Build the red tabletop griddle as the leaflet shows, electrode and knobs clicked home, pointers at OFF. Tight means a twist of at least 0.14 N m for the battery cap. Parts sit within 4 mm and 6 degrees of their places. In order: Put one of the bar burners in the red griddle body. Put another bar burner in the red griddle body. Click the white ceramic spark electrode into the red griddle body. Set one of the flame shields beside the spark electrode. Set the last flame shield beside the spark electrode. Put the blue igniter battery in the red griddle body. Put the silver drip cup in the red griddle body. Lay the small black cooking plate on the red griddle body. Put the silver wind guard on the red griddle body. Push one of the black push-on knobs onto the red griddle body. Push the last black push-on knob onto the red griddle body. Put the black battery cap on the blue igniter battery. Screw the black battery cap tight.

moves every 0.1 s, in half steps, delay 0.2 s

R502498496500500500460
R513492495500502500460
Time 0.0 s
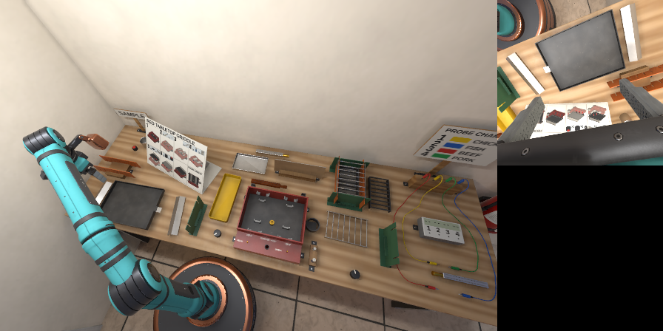C559 R325694358500600500406500534110

R533486491502504501460
R562474485504508502460
R592464479506516505460
R616456475508524506474
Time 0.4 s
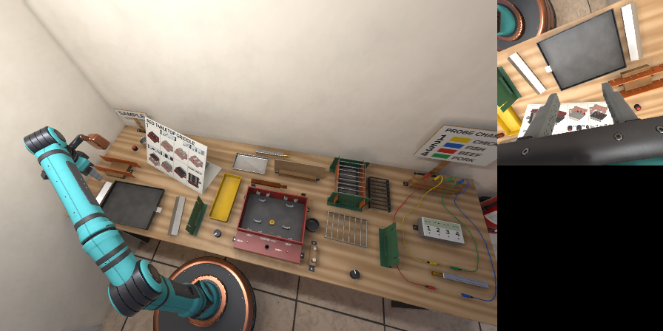C559 R328693358500600500406500535051

R630450472510528507500
R637448471512530508500
R639446472513530506500
R640446470513532506500
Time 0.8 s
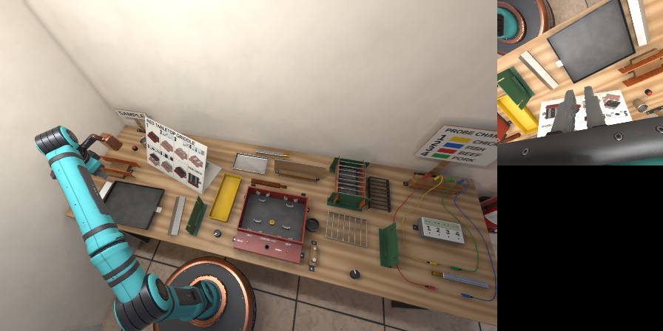C559 R342688355497600503410496544014

R641446471514532504500
R634448472512530503500
R625452474512526503500
R601462479508520502500
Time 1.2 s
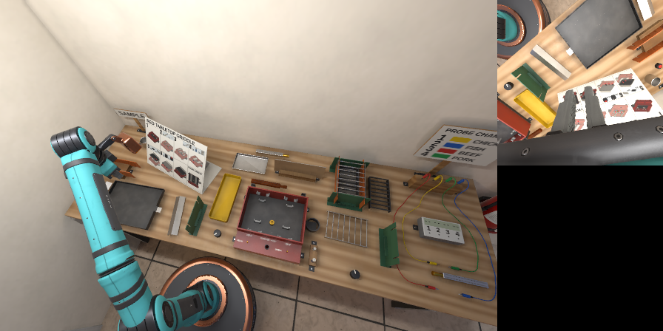C559 R363680351494599510419489558014

R575470482
R547482489504506497500
hold
R511494496501502498500
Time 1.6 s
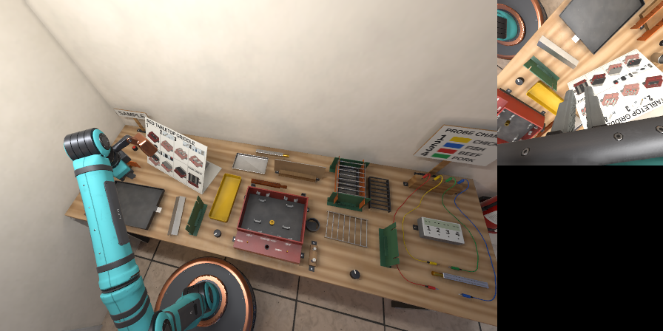C559 R382673348494599516427485567014

hold
hold
hold
hold
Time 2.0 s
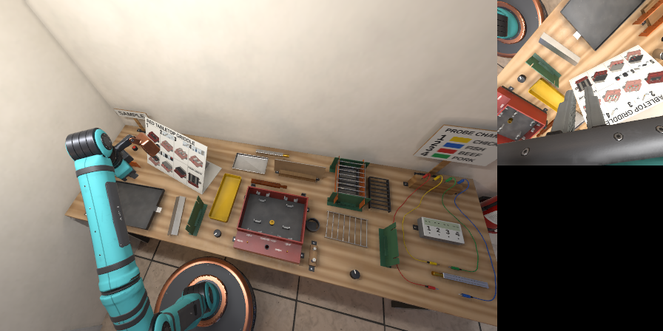C559 R384672348495598517428485567014

hold
R500498496
R500496496
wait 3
R504496497
R518490495
R536482495504498497500
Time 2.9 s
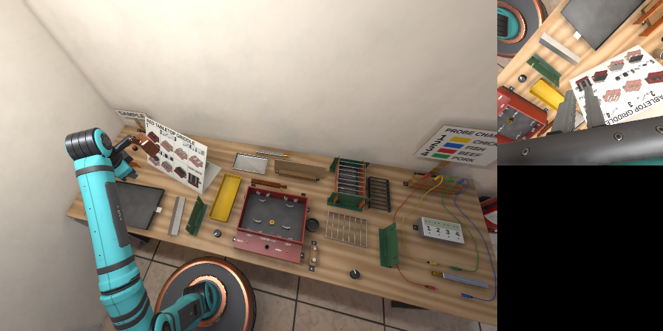C559 R384672347495599516428485567014

R565472493505496494500
R587462492509492491500
R610454492510490489500
R621448492513488486500
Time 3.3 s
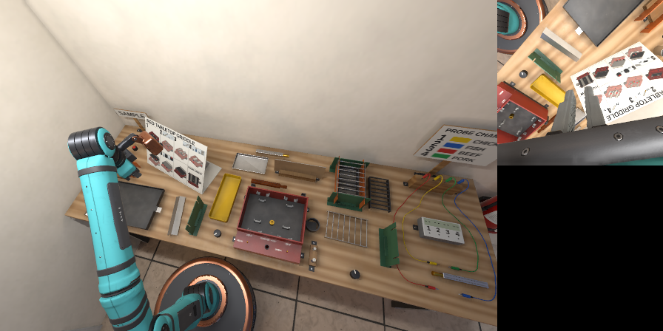C559 R390670347496598518427485566014

R628446491513488486500
R630444492514488484500
R631444493514488484500
R627444493514490484500
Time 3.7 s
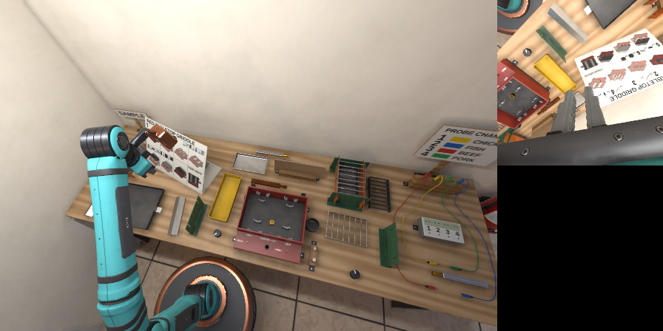C559 R408662346500597524422486561014

R616450492513490486500
R601456492510492487500
R578466494
R555476495505496494500
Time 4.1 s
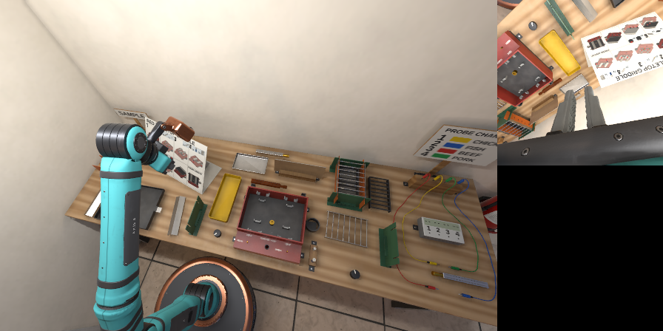C559 R427654345505595531417487555014

R532486497
hold
hold
hold
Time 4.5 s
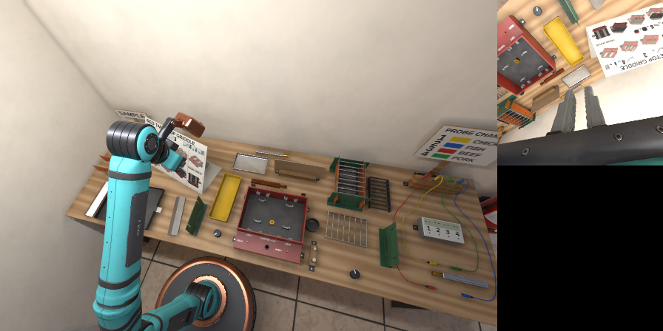C559 R435651345507594533416488552014

hold
R521498499500502500500
R542498500500506500500
R576496502500514500500
R602496504500520500500
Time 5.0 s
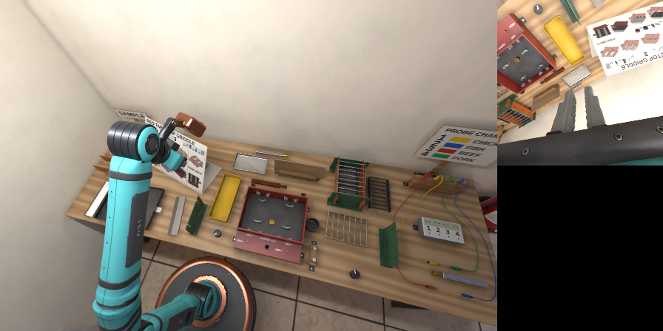C559 R437650345508594534416488553014

R625496506500528500500
R639496505500532500500
R645494506500534500500
R648494505499534497500
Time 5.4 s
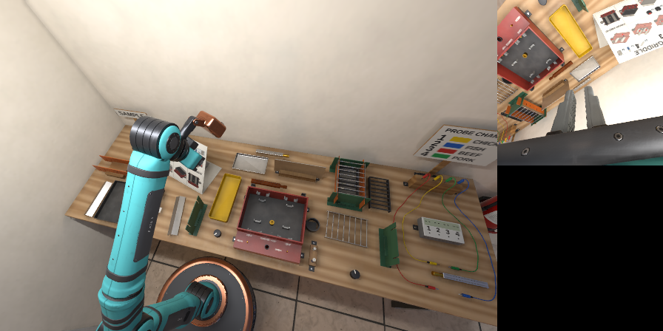C559 R452650346511594533422488561014

R648494505499534497500
R649496503499536497500
R649496503501536498500
R646496504501534498500
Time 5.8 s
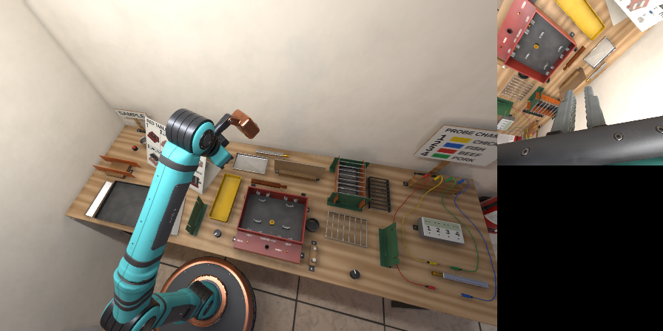C559 R475649347516594530434488574014

R634494505499530497500
R617494504498526499500
R590496502498518499500
R564498501
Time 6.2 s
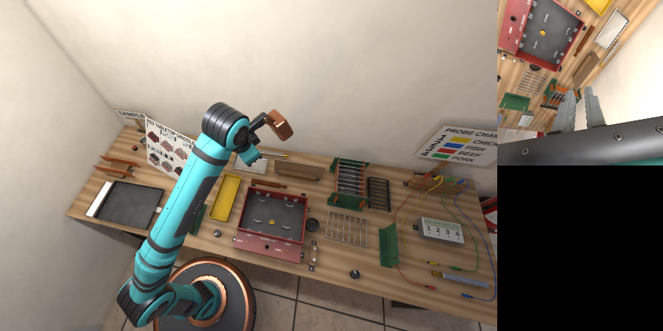C559 R497649348521594527448488585014

R534498498
R514496498501502498500
hold
hold
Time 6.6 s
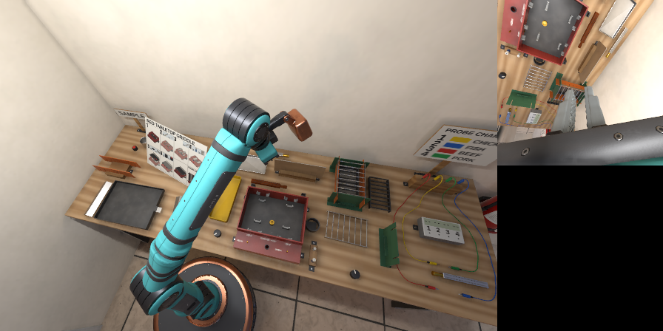C559 R507649349523594525453488588014

R498498499
hold
hold
hold
R496498500
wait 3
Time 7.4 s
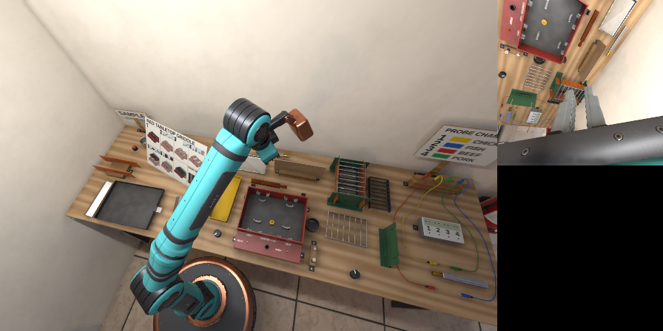C559 R508649349523594525454488588014

hold
R497510516500500500522
R498524537500502500500
R502544567499506502500
R507560589497510505500
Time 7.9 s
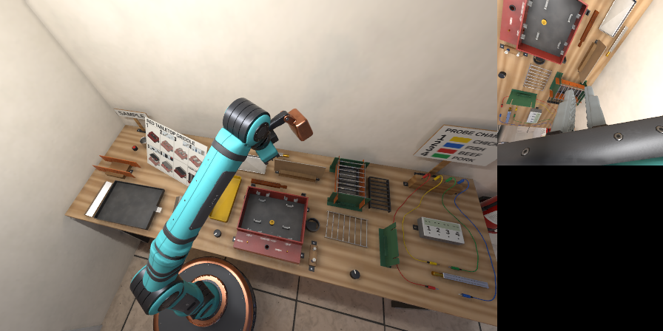C559 R508649349523594525454488588015

R507572607498514508500
R509580617498518510500
R508584621498522510500
R507586622498522510500
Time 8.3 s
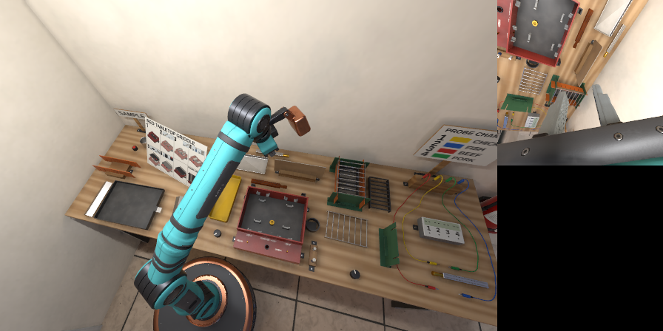C559 R508656359523594524457488589036

R506586624499522511500
R506584624499522511500
R506584624499522511500
R508584625501522512500
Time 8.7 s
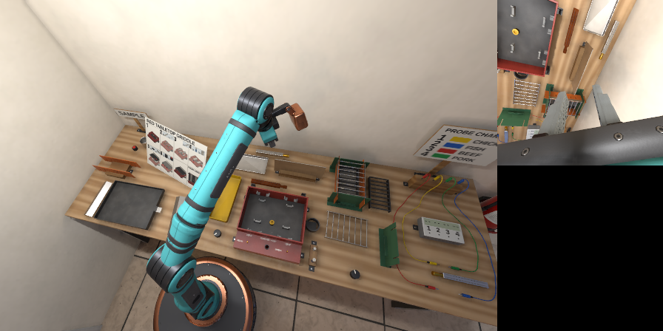C559 R510671381520596519469487594036

R508586625501522512500
R509586623501522512500
R506592620502522510500
R507598613502522510500
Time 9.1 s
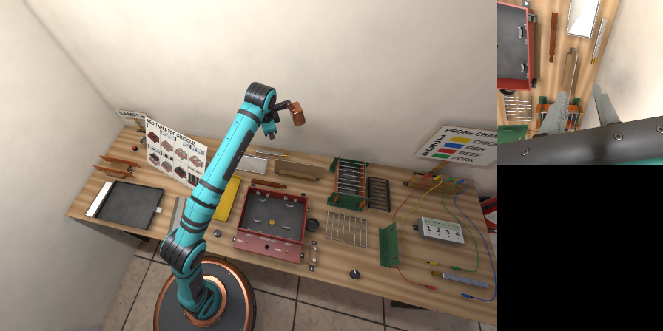C559 R511684400516597517481486597036

R505608604502522510500
R503616592501522512500
R504626581501522512500
R504632568504524511500
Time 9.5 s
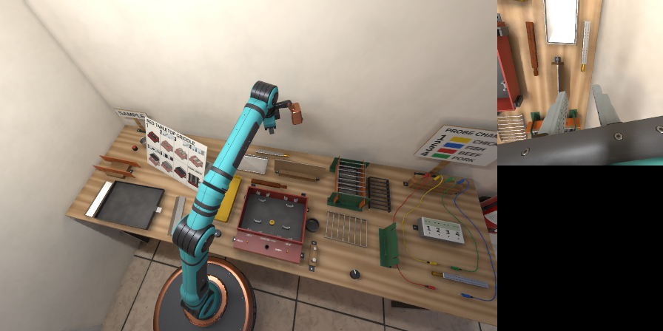C559 R513699418513598516494485599036

R502638556504524511500
R499642546504522511500
R497646534504522511500
R498648528505520509500
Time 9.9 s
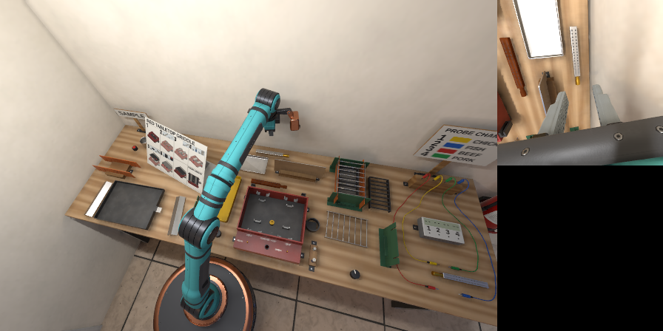C559 R514717429509598515506484599036

R499638517503518508500
R498622510504514506500
R498594504
R497566501
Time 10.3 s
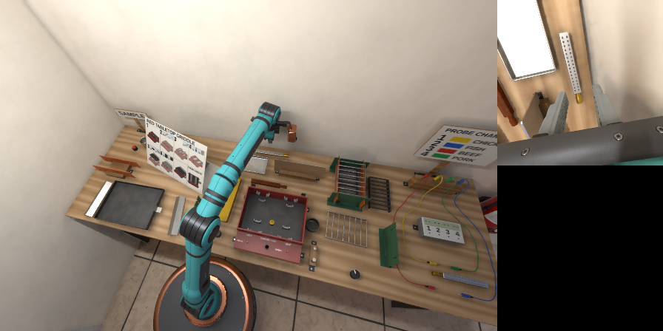C559 R514740435505599516518483597036

R498536499
hold
hold
hold
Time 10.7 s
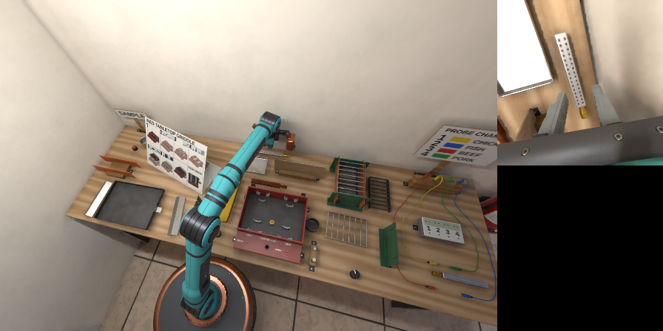C559 R514755436504598517523482596036

hold
R506516496
R516538494
R528566491500498500500
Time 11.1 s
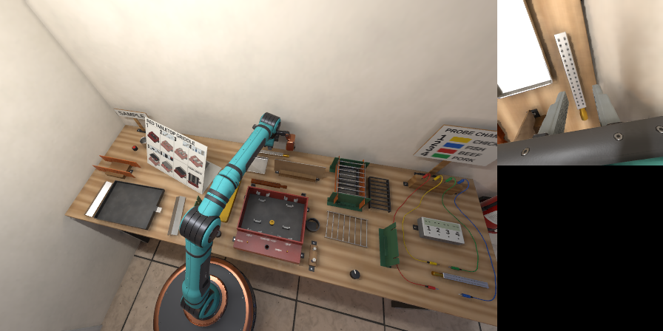C559 R514756436504598517523482596036

R536582490
R533582491
R526574492
R516558494
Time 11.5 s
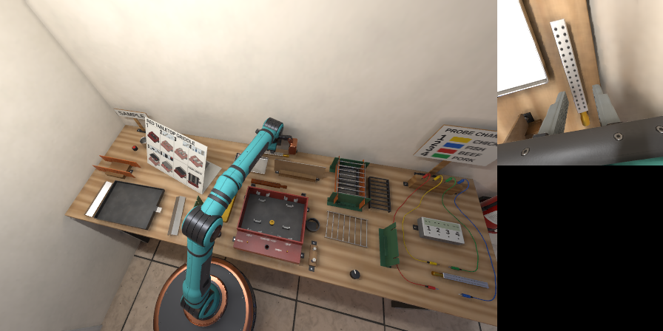C559 R518766435503598517522483596036

R511542496
R506524496
hold
hold
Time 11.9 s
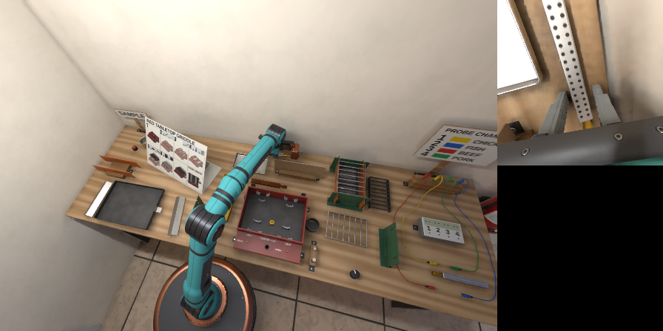C559 R521776435503598517522482596036

R498498499
hold
hold
R498498499500498500463
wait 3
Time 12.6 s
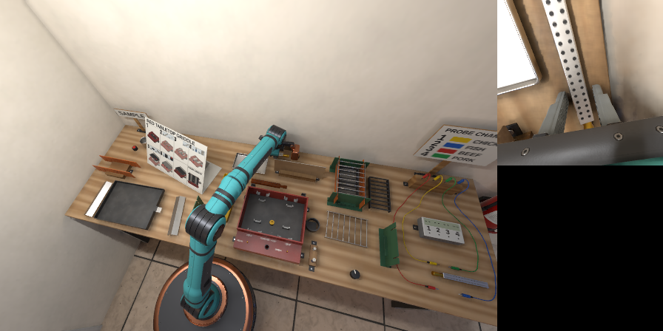C559 R521777434504598517522483596036

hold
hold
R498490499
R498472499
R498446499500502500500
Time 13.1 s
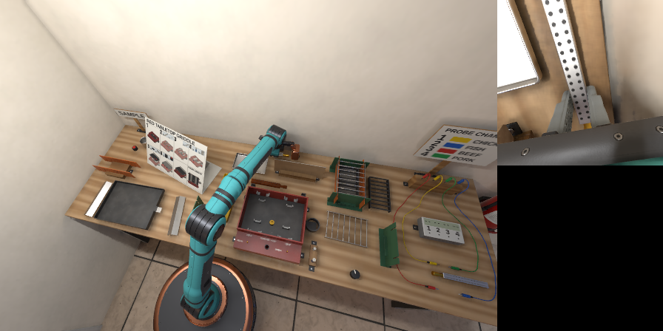C559 R521777434503598517521483596021

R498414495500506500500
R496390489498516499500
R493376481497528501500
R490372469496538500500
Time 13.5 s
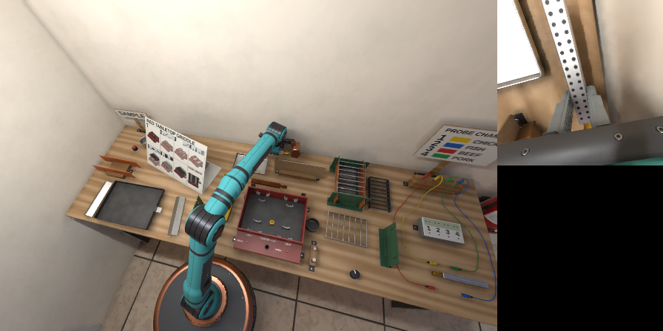C559 R521769434504598517523483596021

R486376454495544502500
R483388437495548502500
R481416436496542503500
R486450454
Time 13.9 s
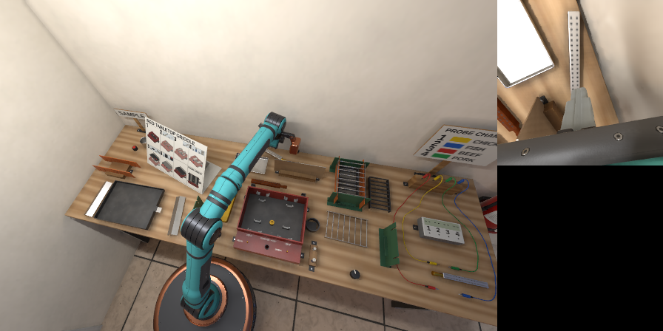C559 R521752431506599514538484591000

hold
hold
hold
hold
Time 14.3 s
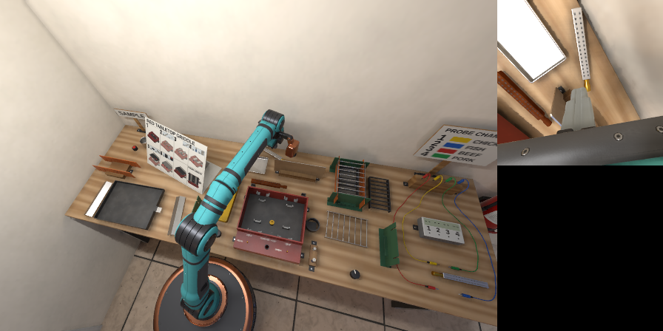C559 R518742423507599512555486583000

R491512515500496500540
R485532533500490500540
R476556555497482501540
R472570564497476501521
